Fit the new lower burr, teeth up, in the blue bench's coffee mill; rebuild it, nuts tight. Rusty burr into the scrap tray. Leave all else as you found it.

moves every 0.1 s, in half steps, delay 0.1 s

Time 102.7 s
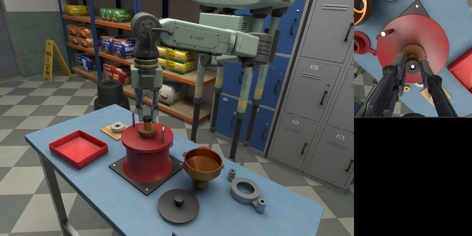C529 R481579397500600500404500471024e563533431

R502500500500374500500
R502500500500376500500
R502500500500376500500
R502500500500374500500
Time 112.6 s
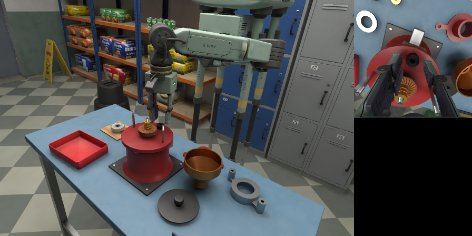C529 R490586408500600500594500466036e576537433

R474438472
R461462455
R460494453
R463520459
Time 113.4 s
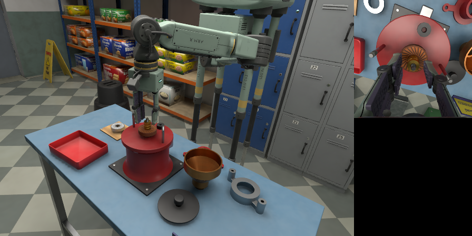C529 R481580397500600501594500466036e563535430

R500512500
hold
hold
hold
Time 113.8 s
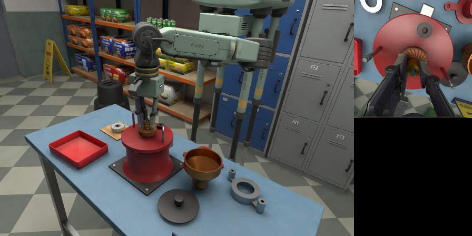C529 R481584397500600500594500466019e564537430

hold
R500482500
R500462500e494488502
R500444500
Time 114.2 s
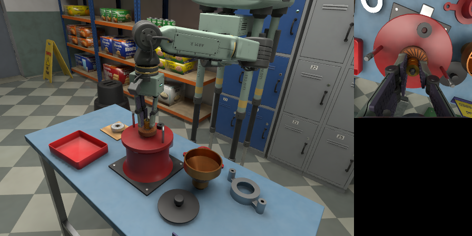C529 R481582397500600500594500466019e564536430

R498440500
R489452489
R480470476
R473496466
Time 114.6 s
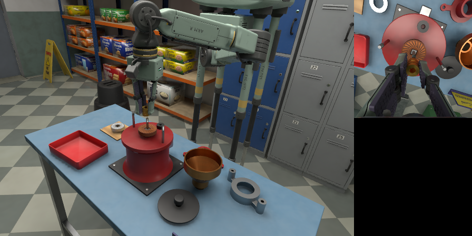C529 R479571395500600500594500466019e561532431

R469520463
R471546466
R474564468
R484572479
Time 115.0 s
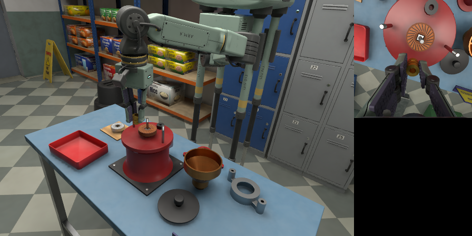C529 R473577388500600501594500466019e552533429

R491566489
R496546496
R500526498500500500513
R500512500500500500500
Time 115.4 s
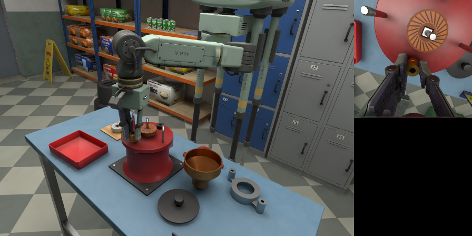C529 R471589386500600500594500466019e551540427

R500504502
hold
hold
hold
R500474500500500500540
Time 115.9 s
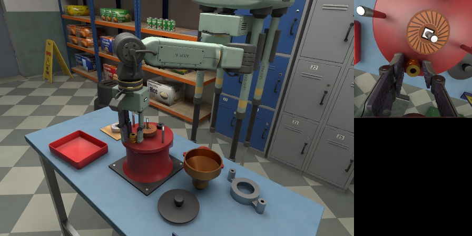C529 R471590386500600500594500466032e551540427

R502446500500498500500
R507428509500488500500
R515428519500476500500
R529442534500468500500
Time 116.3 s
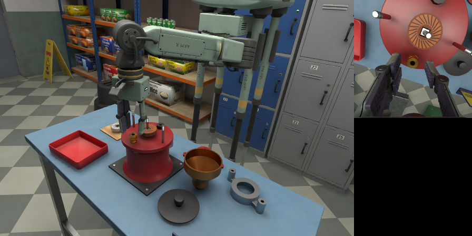C529 R472581387500600500595500469044e551536428

R540462547500468500500
R539492545500472500500
R528520532502478498500
R513550517e522528496
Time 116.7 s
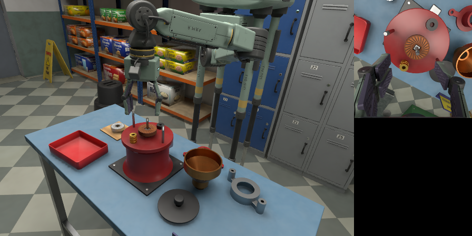C529 R479572395499600499600501490072e560530431

R504570504502496500500
R500566500
R500550500500500500460
R500532500500500500460
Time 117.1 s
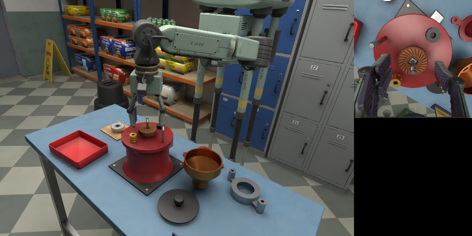C529 R481584397500600500600500496072e564536430

R500520500500500500460
R500508500500500500460
R500502500500500500460
R500502500500500500490
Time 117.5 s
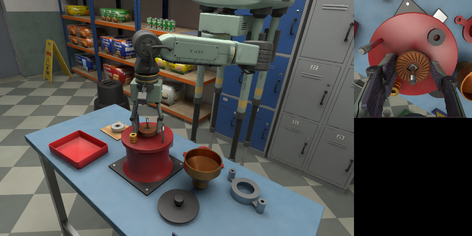C529 R481589397500600500600500496057e564538430

R500502500500500500490
R500502500500500500490
hold
hold
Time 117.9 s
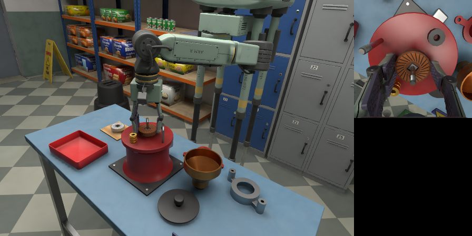C529 R481589397500600500600500496057e564538430

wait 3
R500496500
R500488500
R500470500
R500450500
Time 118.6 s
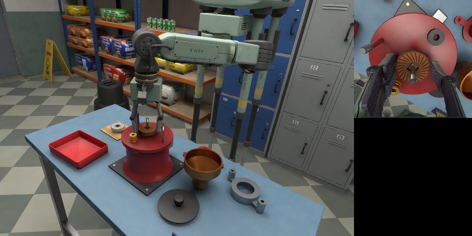C529 R481588397500600500600500496056e564538430

R500434500
R496430502
R471444508
R441464515
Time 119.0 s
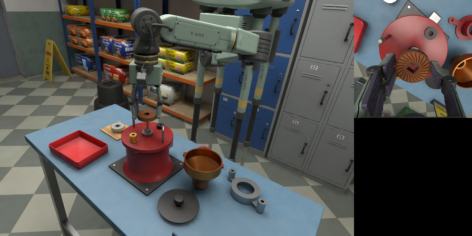C529 R480575397500600500600500496056e563532431

R412486521
R400502526
R402510526
R410516523
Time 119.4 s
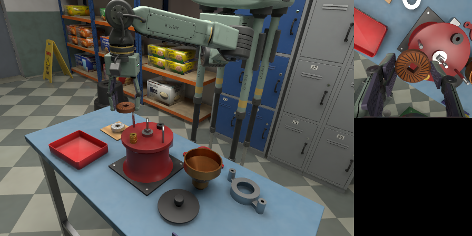C529 R461573402500600501600500496056e548529430

R418534520
R424558518
R424574520
R424580518
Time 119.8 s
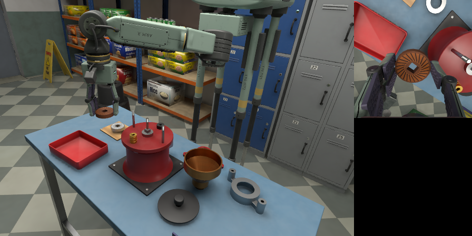C529 R444582406500600500600500496056e532533430

R422584522
R424582520
R422584520
R427578516
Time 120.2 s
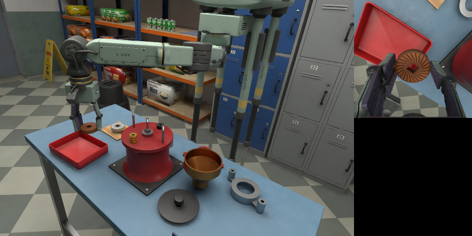C529 R430597410500600501600500496056e517541432

R439566515
R457548511
R480522504
R494504502
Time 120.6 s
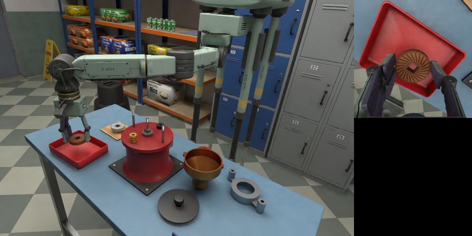C529 R417612413500600500600500496056e504549436

hold
hold
R500490500
R500486500
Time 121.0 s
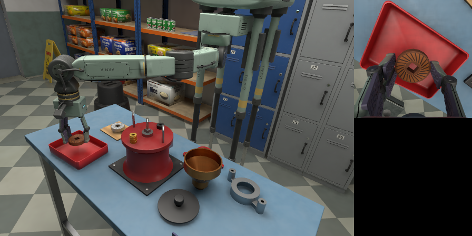C529 R416612413500600500600500496056e504550436

R500502500
R500528502
R500550502
R502556500
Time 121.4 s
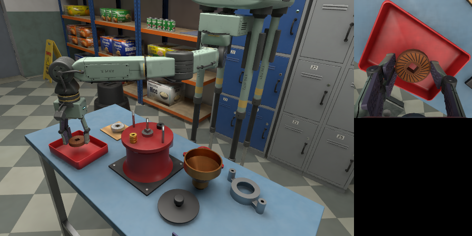C529 R416615413500600500600500496056e504550436

R502546500
R500530500500500500513
R500510500
R500502500
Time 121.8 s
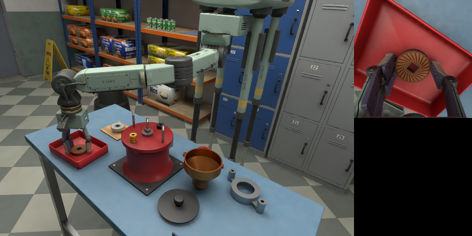C529 R416623413500600500600500496060e504555436

hold
hold
hold
R500484500
R502466504
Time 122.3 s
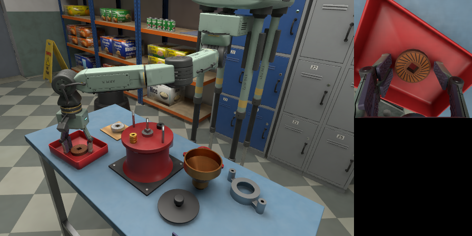C529 R416623413500600500600500496070e504555436

R514450523500500500503
R532450547
R549464570e564482473
R558484585e564488475
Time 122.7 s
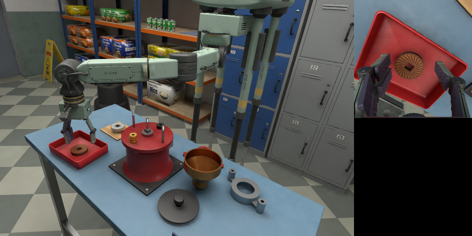C529 R419614418500600500600500496073e509550434

R563496595e562490479
R563502593
R559504591
R556512585
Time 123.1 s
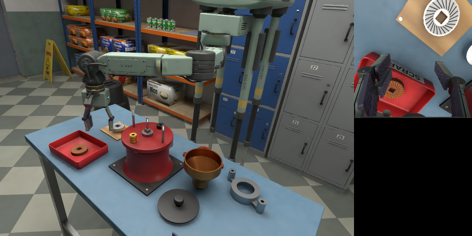C529 R432612437499600499600501496073e522547429

R545514568502498498500
R534514551
R518508527
hold
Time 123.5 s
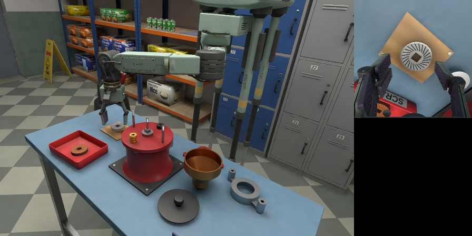C529 R441614450500600499600500496073e529547428

hold
hold
R500514500
R502528498500502500460
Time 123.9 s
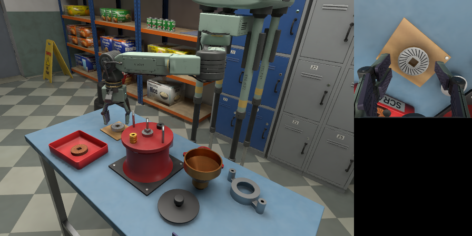C529 R442615452500600500600500496073e529547428

R502530498500502500460
R500522500500500500460
R500512500500500500460
R500504500500500500460
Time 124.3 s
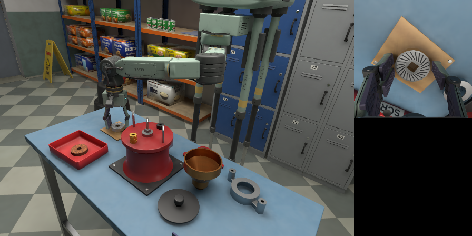C529 R442620452500600500600500496060e529549427

R500502500500500500490
R500502500500500500490
R500502500500500500490
hold
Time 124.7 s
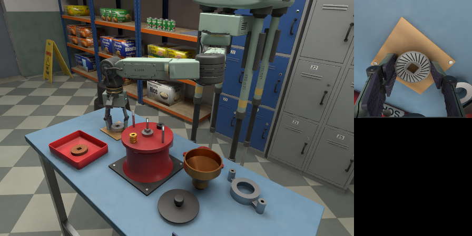C529 R442621452500600500600500496057e528550428

hold
R500494500
R502482498
R509456487
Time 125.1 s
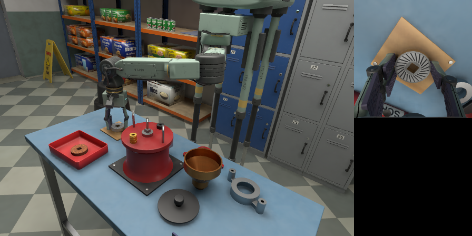C529 R442620452500600500600500496056e529549428

R518434471
R529420456
R534418448
R538420445
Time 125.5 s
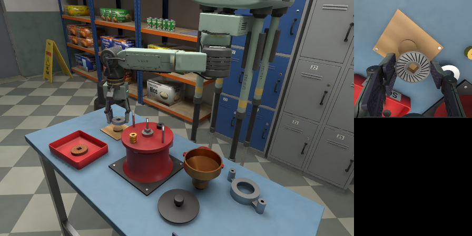C529 R445611448500600500600500496056e534543427

R541418443
R541420441e544474503
R541422441
R541426439
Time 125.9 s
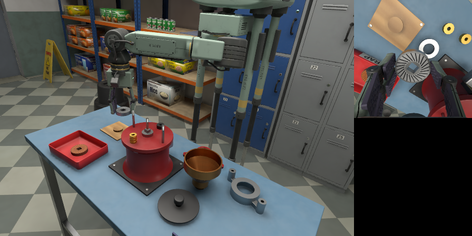C529 R454591435500600500600500496056e544536428

R543428437
R547438433
R552448426
R555466418
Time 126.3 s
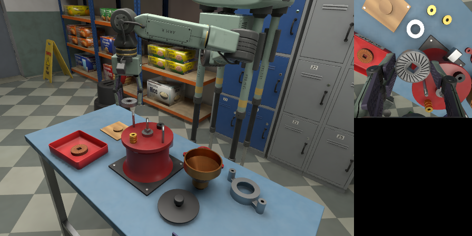C529 R463577422500600500600500496056e552531430

R557482416
R554494420
R550500430
R536508449
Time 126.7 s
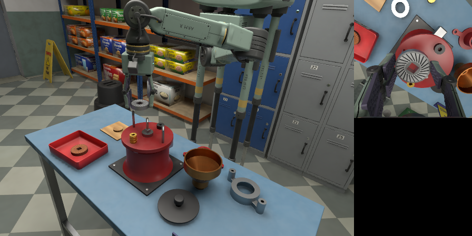C529 R475572405500600501600500496056e560530431

R521514467
R509510485
hold
hold
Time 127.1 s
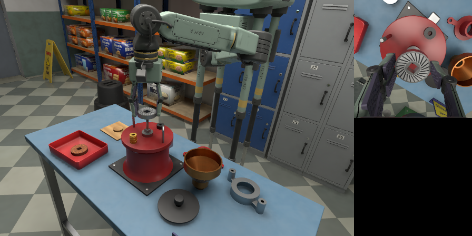C529 R481574397500600500600500496056e562532431

hold
R500504502
R500510502
R500514500
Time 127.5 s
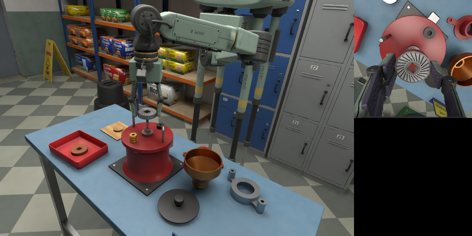C529 R481575397500600500600500496056e562532431

R500518500
R500528500
R500538500
R500546500
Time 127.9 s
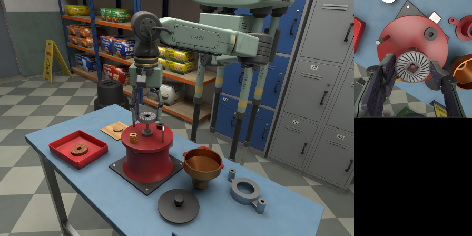C529 R481579397500600500600500496056e563534430

R500546500e506530494
R500534500
R500518500
R500506500
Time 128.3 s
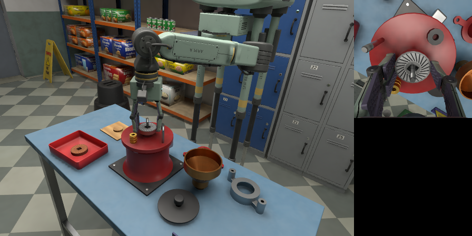C529 R481588397500600500600500496056e564540429

hold
hold
R500502500500500500510
R500502500500500500508
hold
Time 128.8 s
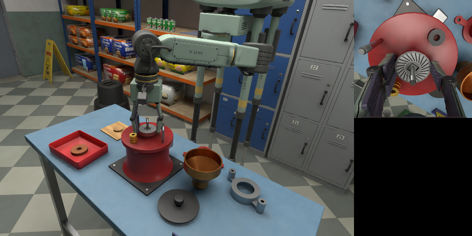C529 R481589397500600500600500496057e564540429

hold
R500490500
R500472500
R500446500
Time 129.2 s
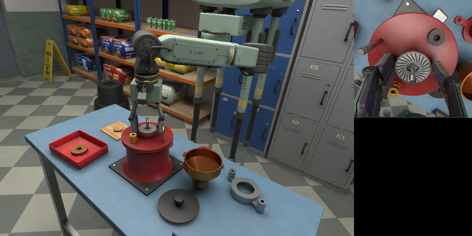C529 R481589397500600500600500496065e564540429

R500424502
R492426493500506500500
R480450476500518500500
R471488464500528500470
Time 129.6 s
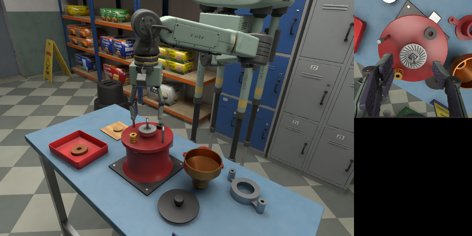C529 R480575397500600500600500494065e562533430

R463520457500532500500
R467540461500530500500
R474546468500526500500
R484536479498518500500
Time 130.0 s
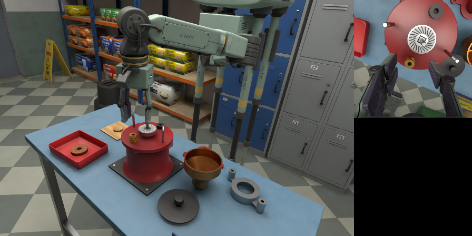C529 R474577389500600501596500473049e552535429

R493518491
R498504500
hold
hold
